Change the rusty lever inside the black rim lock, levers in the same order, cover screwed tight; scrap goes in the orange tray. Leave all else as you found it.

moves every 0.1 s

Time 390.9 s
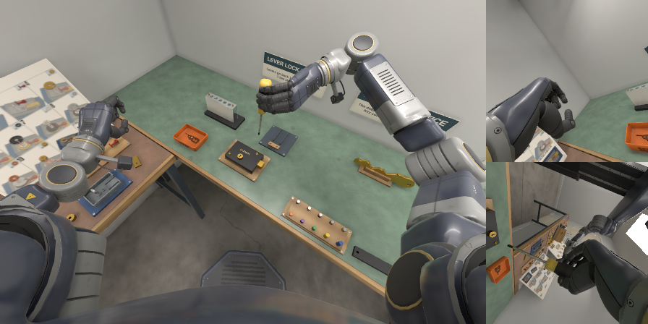C558 R514582355411536529471505404025t515526624i521565626m504566625r487565621l472562609e599578301 L415595353500564577500577436006t518468607i518438608m507457574r490460566l479461560e378566229 E503558

hold
hold
R501500499
hold
hold
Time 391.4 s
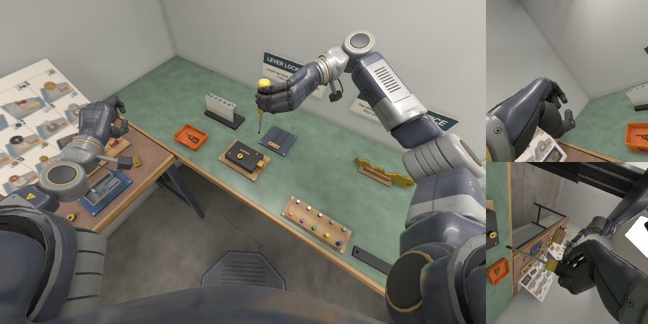C558 R514582356411537528472505404025t514526624i521565626m504566625r487565621l472563609e598577302 L415595353500564577500577436006t518468607i518438608m507457574r490460566l479461560e378566229 E503558

hold
R501500498
R501502498
R501507499
R500513499
R500520499
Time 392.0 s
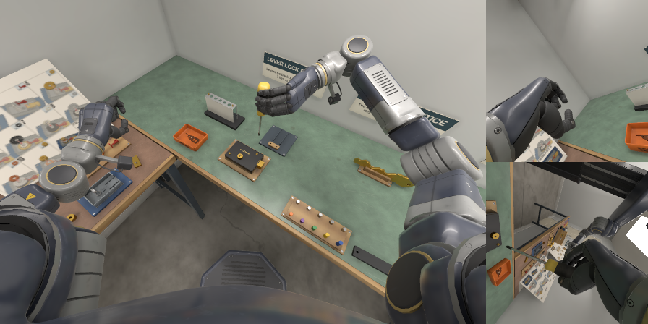C558 R514586356411537528472505404025t514526624i521565626m504566625r487565621l472563609e597579302 L415595353500564577500577436006t518468607i518438608m507457574r490460566l479461560e378566229 E503558

R500525498
R500528498499500499500e497510497
R500529499e497508498
R500529499e496510498
R500527498499500500500e495511498
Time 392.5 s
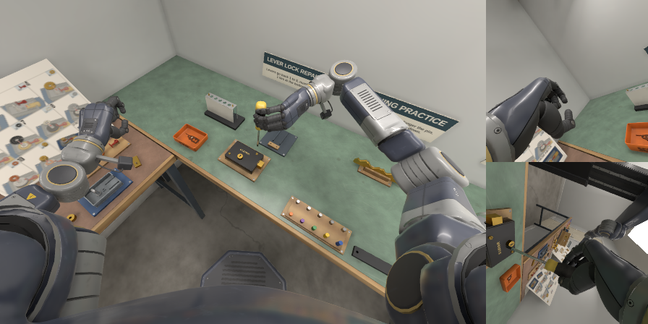C558 R513601356412538528472504404025t514526624i521565626m504566625r487565621l472563609e596586300 L415595353500564577500577436006t518468607i518438608m507457574r490460566l479461560e378566229 E503558

R500521498e496508499
R500516498500500499500
R500509498500500499500
R500503499
hold
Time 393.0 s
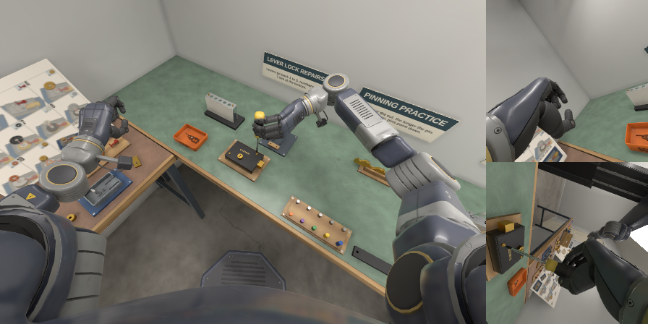C558 R513609355412538527472503404025t514526624i521565626m504566625r487565621l472563609e595588299 L415595353500564577500577436006t518468607i518438608m507457574r490460566l479461560e378566229 E503558

hold
R501499498
hold
hold
R501500499
R501501499
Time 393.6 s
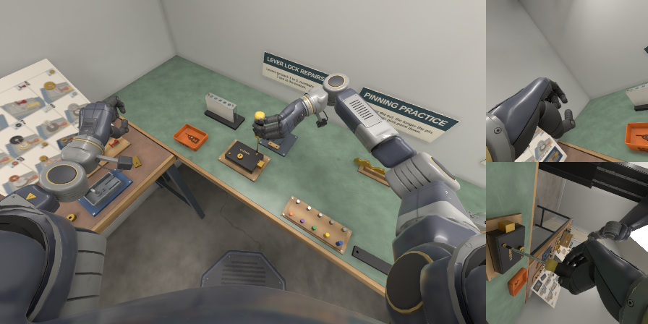C558 R513609355412538527472503404025t514526624i521565626m504566625r487565621l472563609e595588299 L415595353500564577500577436006t518468607i518438608m507457574r490460566l479461560e378566229 E503558

R500503498
R500504498
R501503498
R501501499
R501501499t500533487i500480493
hold
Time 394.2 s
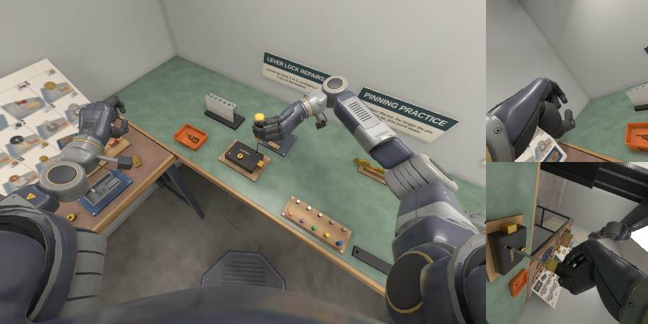C558 R513610355412538527472503404025t514525624i522565626m504566625r487565622l472563609e594589299 L415595353500564577500577436006t518468607i518438608m507457574r490460566l479461560e378566230 E503558

hold
R501501499500501500500
R501501499500503500500
R500501498500509499500
R500501497500514499500
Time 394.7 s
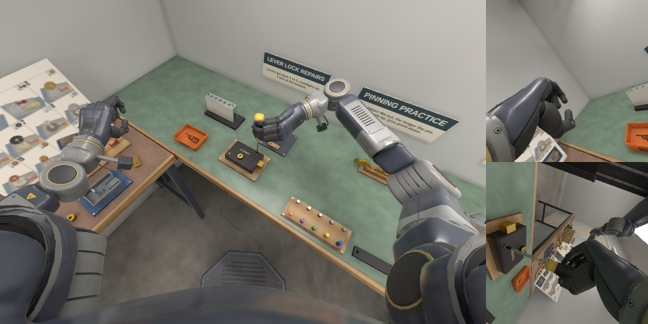C558 R513611355415539535463503407025t514525624i522564626m504566625r487565622l472563609e596591296 L415595353500564577500577436006t518468607i518438608m507457574r490460566l479461560e378566229 E503558

R500501496500520500500e517515471
R499501496500524500500e518516466
R499501496500526500500e514517464
R498501496500527500500e511516465
R498501497500527500500e510512469
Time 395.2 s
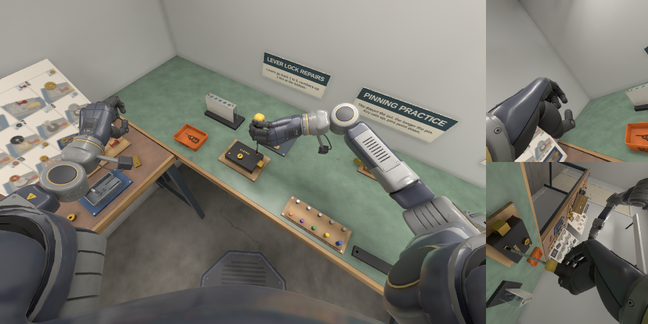C558 R512611355439539569426503433025t514525624i522564626m504566625r487565621l472563609e604600279 L415595353500564577500577436006t518468607i518438608m507457574r490460566l479461560e378566230 E503558

R498501497500525500500
R499501498500522500500
R499500498500518500500
R499500498500511500500
R500500498500505500500
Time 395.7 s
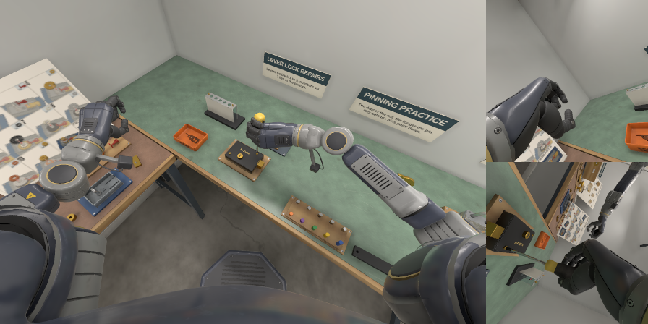C558 R512611355463538585409503459025t514525624i522564626m504566625r487565621l472563609e608601271 L415595353500564577500577436006t518468607i518438608m507457574r490460566l479461560e377566230 E503558

R501500498500502500500t501534487i498481493e503496500
hold
hold
hold
R501500499500502499500
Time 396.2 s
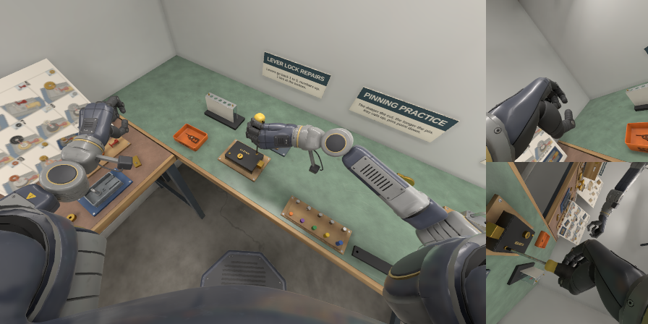C558 R512611355464538585409503460025t514525624i521564625m504566625r487565621l472563609e608600271 L415595353500564577500577436006t518468607i518438608m507457574r490460566l479461560e377566230 E503558

R500500499499505499500
R500500499499510500500
R498500498500515500500e492512495
R497500498500518500500
R498500498500519500500
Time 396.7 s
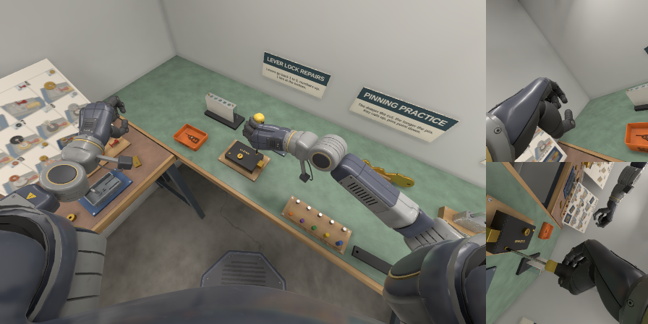C558 R512611355484538591402503482025t513525624i521564625m504566625r487565621l472563609e604605269 L415595353500564577500577436006t518468607i518438608m507457574r490460566l479461560e377566230 E503558

R500499499500515500500t503534487m501491497r501496499l499498500
R501499500500509500500
R501500499500504500500
hold
hold
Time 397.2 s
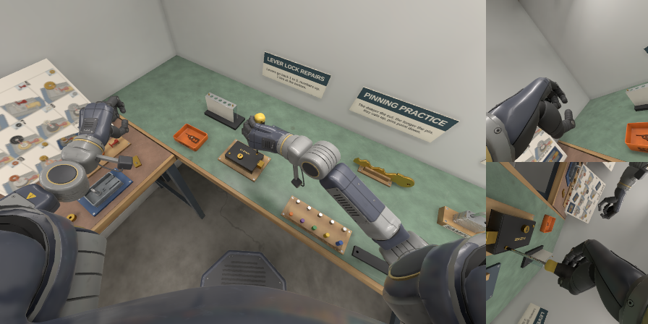C558 R512611355495538592400503493025t514525624i521564625m505566625r488564621l472562610e594615264 L415595353500564577500577436006t518468607i518438608m507457574r490460566l479461560e378566230 E503558

R501500499
hold
R501500499499498500500
R502500499499495500500
R502500499500493500500
R502499499500493500500
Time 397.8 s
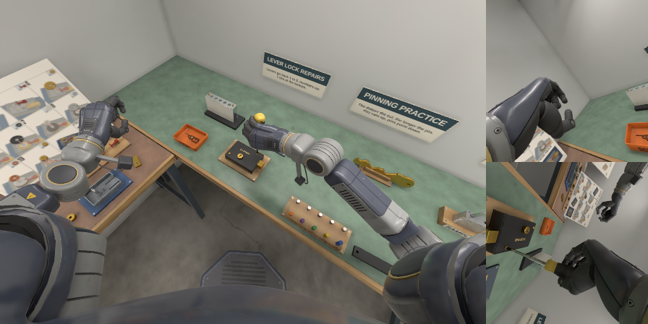C558 R512611355488538592401503486025t514525624i521564625m505566625r488564621l472563610e600610266 L415595353500564577500577436006t518468607i518438608m507457574r490460566l479461560e378566230 E503558

R502496499499495500500
R502491499
R501485498
R499482498t502535487m500492497l500499500
R497485499500496500500
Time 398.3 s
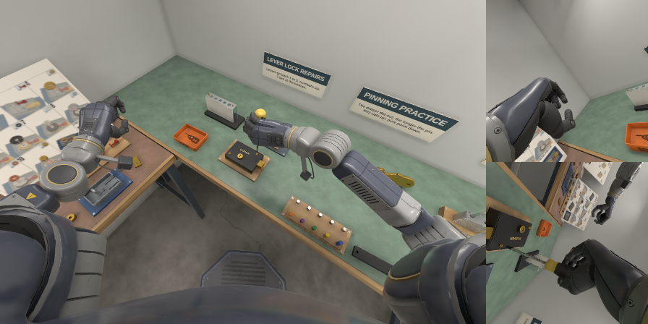C558 R512606355484539591402503482025t515525624i521564626m505566625r488564621l472562610e604605271 L415595353500564577500577436006t518468607i518438608m507457574r490460566l479461560e378566230 E503558

R494490500501491500500
R490495502501486500500e508480517
R486497503500480500500e496492518
R481497504500475500500e484503521
R474496505500469500500e476501532
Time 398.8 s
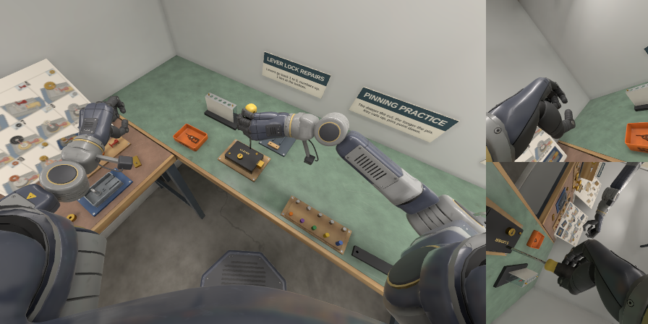C558 R504603357458539582412504453025t515525624i521564626m504566625r488564621l472562610e604599280 L415595353500564577500577436006t518468607i518438608m507457574r490460566l479461560e377566230 E503558

R469495505500463500500e469493545
R468494507500461501500e463483552
R470494507500464501500e458476552
R475494506500470501500e458475544
R481495503501477501500e463479532
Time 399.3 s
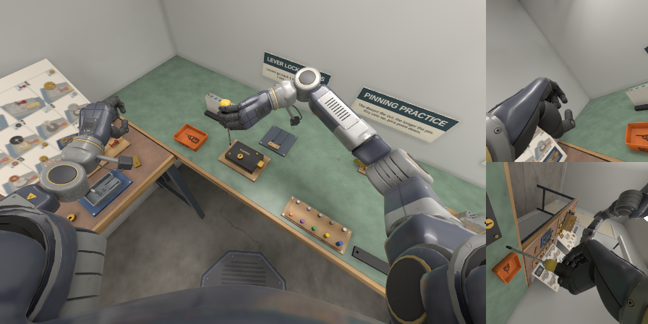C558 R487600359416539538460503409025t515525624i521564626m504566625r488564621l472562610e584590305 L415595353500564576500576436006t518468607i518438608m507457574r490460566l479461560e378566229 E503558

R489497501501487500500
R496499500500495500500
R501500499500499500500
hold
hold
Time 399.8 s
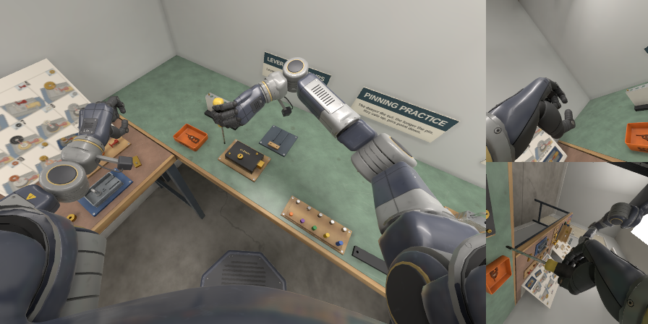C558 R483600359412538527472503404025t515525624i521564626m504566625r488564621l472562610e577586310 L415595353500564577500577436006t518468607i518438608m507457574r490460566l479461560e378566229 E503558

hold
R504503496
R507508493500500499500
R509513491l501499499
R509516491
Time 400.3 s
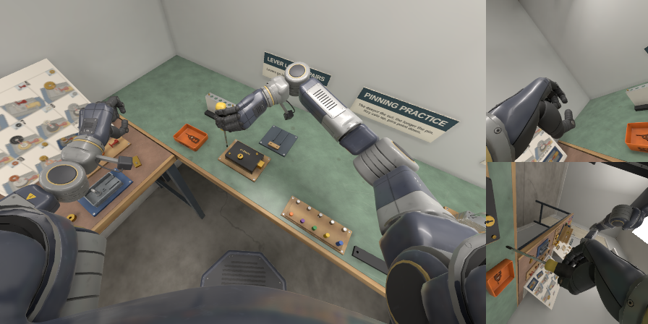C558 R485603357412539528471503404025t515525624i521564626m504566625r488564621l472562609e580589308 L415595353500564577500577436006t518468607i518438608m507457574r490460566l479461560e378566229 E503558

R507516494500499500500
R503513497
R500507498
hold
hold
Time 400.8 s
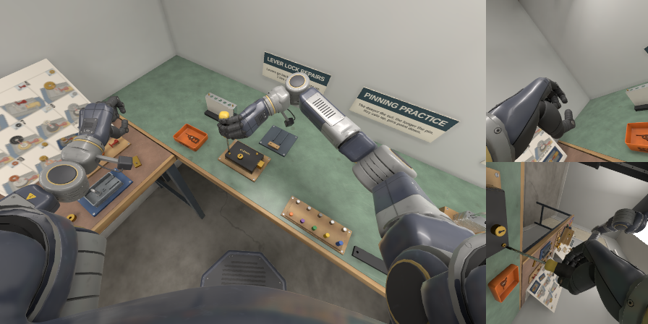C558 R486609356412539527472503404025t515525624i521564626m504566625r488564621l473562609e580592306 L415595353500564577500577436006t518468607i518438608m507457574r490460566l479461560e378566229 E503558

hold
R502499499
hold
hold
R502498500
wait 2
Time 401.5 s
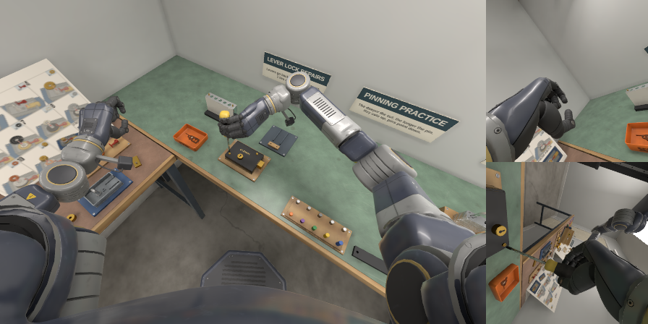C558 R487609356412539527472503404025t515525624i521564626m504566625r488564621l473562609e580591306 L415595353500564577500577436006t518468607i518438608m507457574r490460566l479461560e378566229 E503558

hold
R501500497l499499500e502498500
R501501496e503499499
R501501497
R501501498
R501502498t501535487l500498500
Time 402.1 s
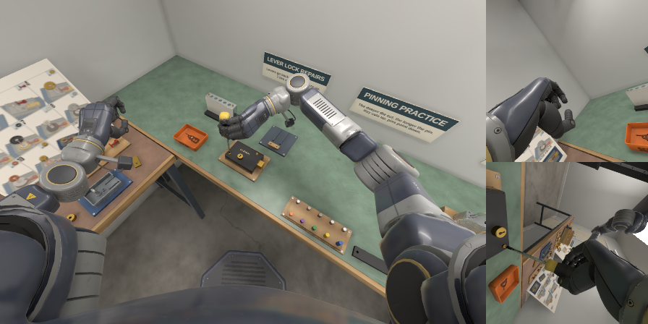C558 R487609355412539527472503404025t515525624i521564626m504566625r488564621l472562609e581591306 L415595353500564577500577436006t518468607i518438608m507457574r490460566l479461560e378566229 E503558

R501503498
R501503499
R501502499
hold
hold
R501501499499502500500
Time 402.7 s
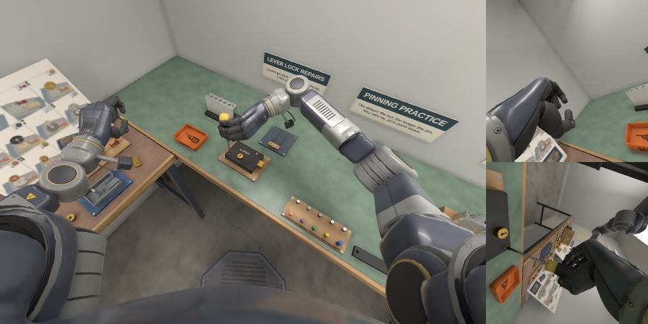C558 R487610355412539527472503404025t514525624i521564625m504566625r488564621l472562609e580592306 L415595353500564577500577436006t518468607i518438608m507457574r490460566l479461560e378566230 E503558

R501501499499504500500
R501501498500508499500
R500501496500514499500
R500502496500520500500e520515478
R499502496500524500500
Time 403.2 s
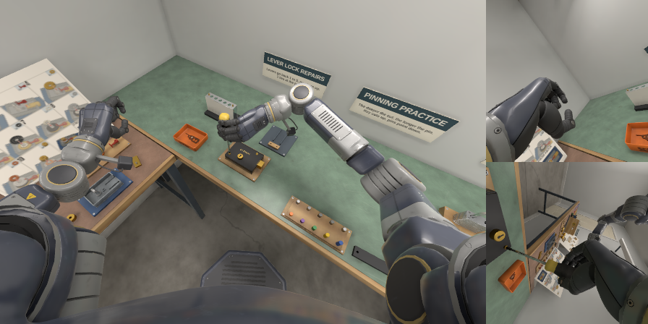C558 R487610355419539544453503412025t514525624i521564625m504566625r488564621l472562609e587597299 L415595353500564577500577436006t518468607i518438608m507457574r490460566l479461560e378566229 E503558

R499502495500526499500
R498502496499527499500
R498502497499527500500e515503484
R498502497500526500500
R499501497500521500500
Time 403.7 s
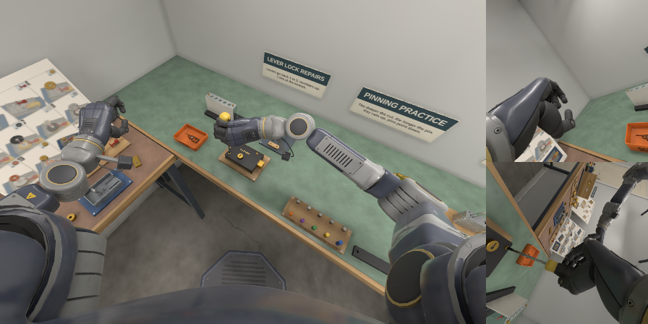C558 R486610356450540577417504445025t514525624i521564626m504566625r488564621l472562609e595600290 L415595353500564577500577436006t518468607i518438608m507457574r490460566l479461560e378566230 E503558

R499501497500516501500
R499501497500511501500e496507496
R500500498499506500500t503535487
hold
hold
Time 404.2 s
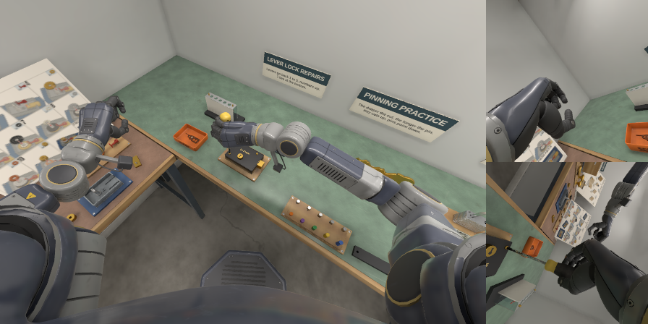C558 R486610356464539585408503460025t515525624i521564626m504566625r488564621l472562609e595602288 L415595353500564577500577436006t518468607i518438608m507457574r490460566l479461560e378566230 E503558

R500501498500500500500
hold
hold
R501501498500502500500
R500501498500504500500
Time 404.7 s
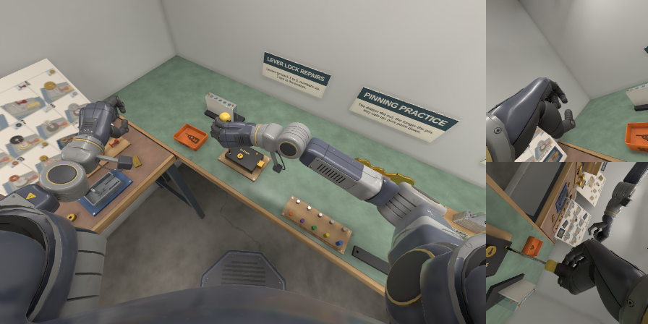C558 R486610355465539585408503461025t515525624i521564626m504566625r488564621l472562609e594603288 L415595353500564577500577436006t518468607i518438608m507457574r490460566l479461560e378566230 E503558

R498501498499510500500
R497501498499516500500
R498500498499519500500
R499500499500519500500
R500501499500514500500
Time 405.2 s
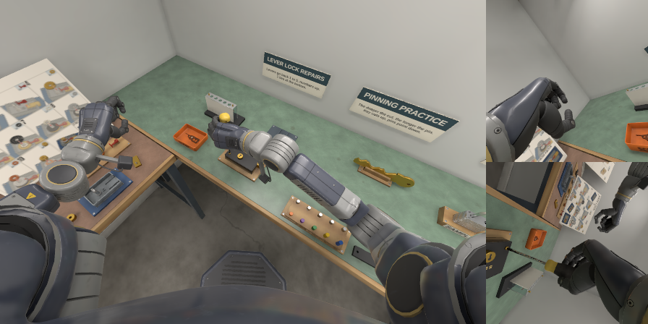C558 R486611356489539591401503487025t515525624i521564626m504566625r488564621l472562609e578618279 L415595353500564577500577436006t518468607i518438608m507457574r490460566l479461560e378566230 E503558

R501500498500508500500
hold
hold
hold
hold
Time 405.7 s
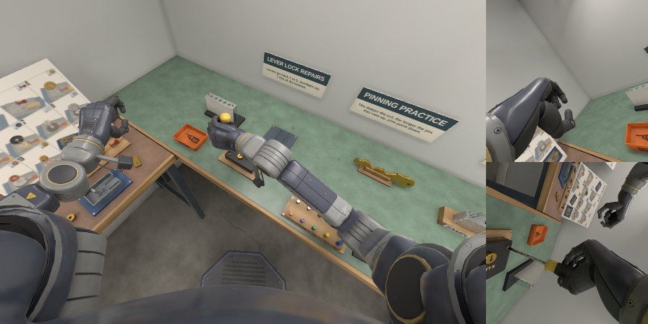C558 R486611355496539592400503494025t515525624i521564626m504566625r488564621l472562609e575620277 L415595353500564577500577436006t518468607i518438608m507457574r490460566l479461560e378566230 E503558

R500500499499502500500
R500500499499505500500
R499500499500510500500
R498500499500516500500
R498500499500519500500
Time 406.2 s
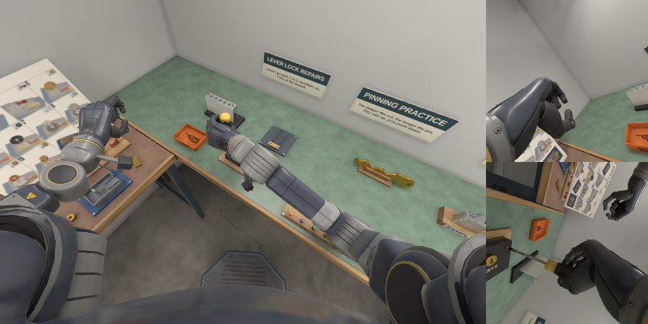C558 R486611356513539591401503512025t515525624i521564626m504566625r488564621l472562609e568622277 L415595353500564577500577436006t518468607i518438608m507457574r490460566l479461560e378566230 E503558

R498500499500518500500
R499500499500513500500
R500500499500507501500
R501500499500503501500
hold
